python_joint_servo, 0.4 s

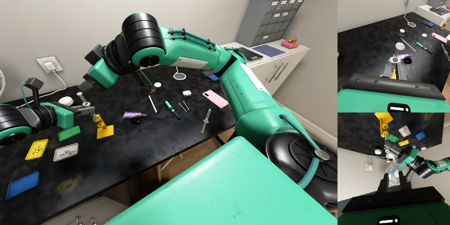R joints 87 37 -60 132 66 -71 43, 487 2 306, 54 66 -53, -79 61 -5, 28. L joints 81 50 -79 127 61 -46 33, 551 51 167, 49 -67 -56, -80 -59 0, 13. Torso joints 468. Base. Camera 122 -40 507, 57 -34 -75, -51 -86 0
right.servo_j([1.521, 0.638, -1.046, 2.303, 1.158, -1.235, 0.746])
right.gripper.move(0.028)
left.servo_j([1.415, 0.867, -1.372, 2.219, 1.065, -0.811, 0.569])
left.gripper.move(0.013)
torso.move(0.468)
base.move(0.000, 0.000, 0.000)

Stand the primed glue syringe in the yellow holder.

right.servo_j([1.524, 0.637, -1.045, 2.301, 1.161, -1.236, 0.745])
left.servo_j([1.366, 0.872, -1.416, 2.214, 0.981, -0.763, 0.586])
left.gripper.move(0.008)
torso.move(0.466)
